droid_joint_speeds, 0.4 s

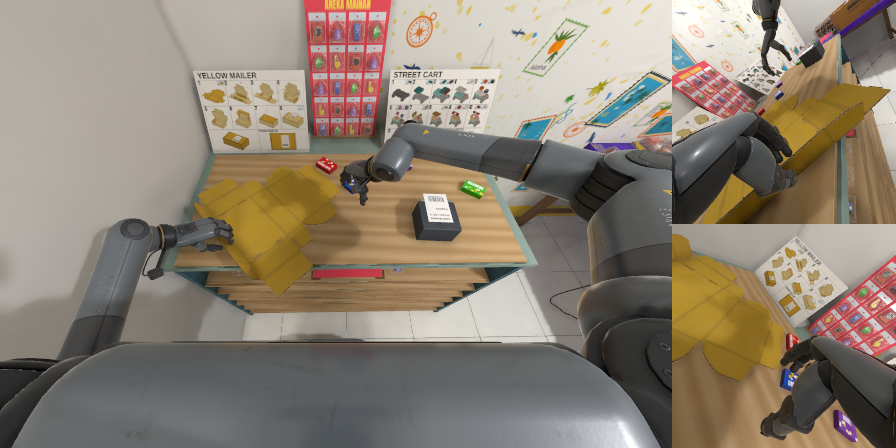R joints 66 55 -77 93 -119 42 -147, 577 -56 138, 0 -1 -100, 87 50 0, 78, tips 17 -1 123, 28 94 125, 6 94 125, -17 95 121. L joints -18 34 13 113 79 -69 -60, 427 341 71, 15 -17 -97, -58 78 -23, 19, tips 17 -29 123, 25 -64 124, 6 -64 124, -14 -64 121. Torso joints 776. Base. Head 0 58. Camera 119 1 676, 53 0 -85, 0 -100 0

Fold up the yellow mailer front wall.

[0.00, 0.00, 0.00, 0.00, 0.00, 0.00, 0.00, 0.18, 0.000, 0.000, 0.000, 0.000, 0.000, 0.000, 0.000, 0.000, 0.000, 0.000, 0.000, 0.000, 0.02, -0.02, -0.05, -0.07, -0.02, 0.04, -0.06, 0.96, 0.002, -0.043, -0.012, -0.001, 0.025, -0.007, 0.000, 0.018, -0.004, 0.000, 0.000, 0.000, 0.000, 0.000, 0.000, 0.000, 0.00, 0.00]
